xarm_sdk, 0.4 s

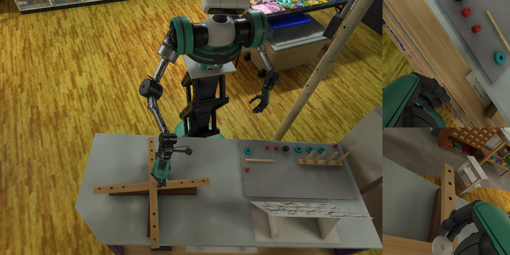R 587 -426 980, -1 0 -100, 86 -51 -1, 27, tips 15 25 124, 24 66 126, 6 67 125, -10 42 56, -22 41 51. L 238 216 946, 12 -90 -41, -59 -40 70, 52, tips 15 -13 124, 21 -80 125, 4 -81 125, -12 -80 121, -27 -83 110. Base. Camera 1070 -525 2077, -55 23 -80, 29 96 8
right.set_servo_cartesian([586.9, -425.8, 980.2, -179.5, 0.4, 59.0])
right.set_gripper_position(236)
right.move_thumb(14.9, 24.7, 124.1)
right.move_index(24.2, 65.5, 125.7)
right.move_middle(6.3, 67.2, 125.0)
right.move_ring(-10.3, 41.8, 56.1)
right.move_little(-21.7, 41.3, 51.1)
left.set_servo_cartesian([238.1, 216.5, 946.2, 120.3, -35.3, -11.1])
left.set_gripper_position(464)
left.move_thumb(15.3, -13.3, 124.1)
left.move_index(20.7, -80.5, 125.0)
left.move_middle(3.7, -80.9, 125.0)
left.move_ring(-12.3, -80.4, 121.3)
left.move_little(-27.2, -83.1, 109.7)
base.move(0.0, 0.0, 0.0)

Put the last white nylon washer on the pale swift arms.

right.set_servo_cartesian([587.1, -425.3, 980.5, -179.5, 0.5, 59.0])
right.set_gripper_position(102)
right.move_thumb(15.9, 35.0, 122.1)
right.move_index(23.3, 59.8, 124.4)
right.move_middle(6.2, 62.2, 123.2)
right.move_ring(-10.0, 41.7, 56.7)
right.move_little(-21.3, 41.3, 51.0)
left.set_servo_cartesian([238.4, 217.4, 945.9, 120.3, -35.4, -11.1])
left.move_thumb(15.0, -12.7, 124.1)
left.move_index(20.7, -80.3, 125.0)
left.move_middle(3.7, -81.5, 125.0)
left.move_ring(-12.2, -80.3, 121.5)
left.move_little(-27.5, -82.5, 109.5)
base.move(-13.8, -48.5, -0.1)
